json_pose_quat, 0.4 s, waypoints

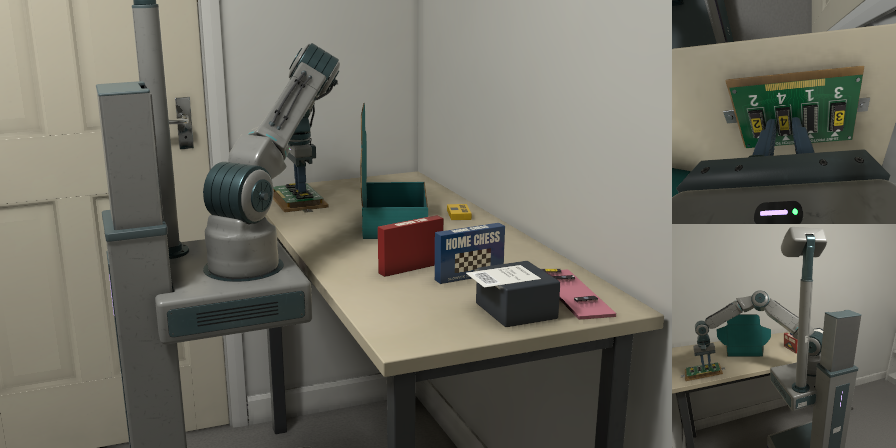R 332 551 47, 1 0 -100, 2 100 0, 23. Base. Camera -222 -1582 635, 28 91 -30, 95 -30 -3
{"arm": {"position": [0.332, 0.551, 0.047], "rotation": [0.004, 0.009, 1.000, 0.001], "gripper": 0.023}, "base": [0.000, 0.000, 0.000]}

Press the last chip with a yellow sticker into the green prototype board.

{"arm": {"position": [0.351, 0.467, 0.183], "rotation": [0.002, 0.191, 0.982, -0.002]}}
